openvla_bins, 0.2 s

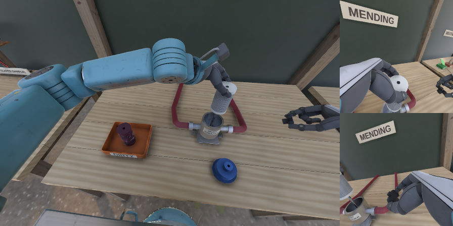R 397 24 412, -78 18 61, 32 -72 62, 17, tips 15 24 124, 15 67 126, 7 45 64. L 174 -78 388, 74 54 40, -20 74 -64, 49, tips 15 -18 124, 21 -81 125, 4 -81 125. Base. Camera 523, 0 -65 -76

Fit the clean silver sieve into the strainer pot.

128 128 128 128 128 128 5 129 128 128 128 128 128 128 128 128 127 130 130 128 128 128 90 128 128 128 128 128 128 128 128 128 128 128 128
